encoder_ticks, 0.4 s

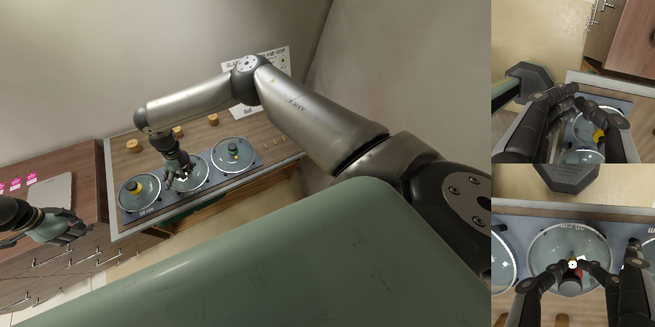R joints 89 -6 -111 72 -68 5 68, 508 90 115, 0 2 -100, -20 98 2, 11, tips 0 -16 144, 23 87 142, 0 13 145, -23 83 144. L joints 102 79 -118 113 -74 -4 -45, 406 444 155, 0 0 -100, 98 20 0, 0, tips 0 11 142, 23 -1 145, 0 -4 146, -23 -1 145. Torso joints 823. Base. Camera 115 -24 736, 47 -20 -86, -38 -92 0
3059,1978,782,2872,1275,2107,2824,11,0,-16,144,23,87,142,0,13,145,-23,83,144,3206,2945,710,3331,1203,2000,1531,0,0,11,142,23,-1,145,0,-4,146,-23,-1,145,823,0,0,2048

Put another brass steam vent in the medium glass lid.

3054,1976,779,2867,1279,2105,2822,0,0,-8,141,23,89,140,0,2,140,-23,88,140,3206,2945,710,3331,1203,2000,1531,0,0,2,138,23,4,143,0,2,144,-23,4,143,823,0,0,2048
